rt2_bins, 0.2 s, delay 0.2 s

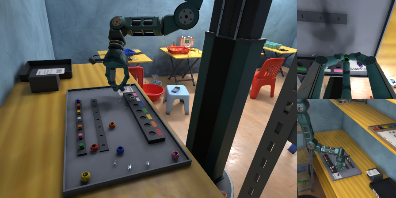R 369 -162 57, 0 0 -100, -63 -78 0, 14, tips 0 -16 152, 14 8 152, -13 7 152. Base. Camera 671 536 394, -50 -74 -46, -84 54 5

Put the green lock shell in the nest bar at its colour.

0 125 168 128 128 129 162 254 128 128 128 128 128 128 128 128 128 128 128 128
